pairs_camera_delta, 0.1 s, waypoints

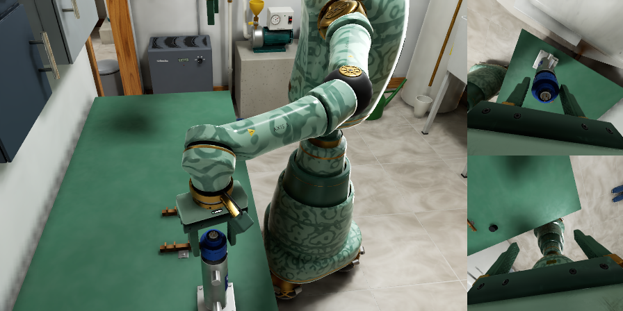R -64 -445 1160, 0 79 61, 7 -61 79, 110. L -36 160 671, -1 79 61, -93 22 -29, 59. Base. Camera 732, 0 -79 -61

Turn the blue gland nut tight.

R: position x=+0 y=+0 z=+0 | L: position x=+0 y=+0 z=+1 rotation rx=+0.4 ry=-29.5 rz=-22.9 grip=+1 | base forward=+0 left=+0 turn_left=+0.0
